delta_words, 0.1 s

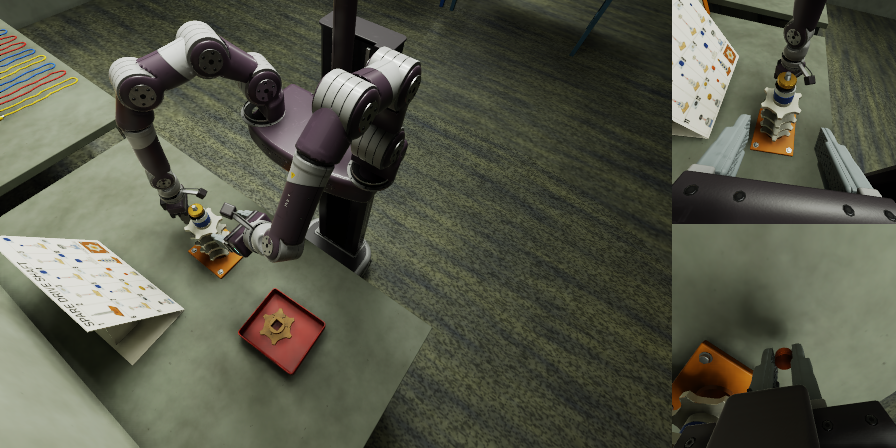R -469 945 588, 0 100 0, -26 0 97, 19. L -225 668 390, -66 57 49, 59 0 81, 72. Base. Camera 1001, 4 85 52, 100 -4 0

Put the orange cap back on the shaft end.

R right 1 up 51 near 13 ccw 6 close 18 L right 0
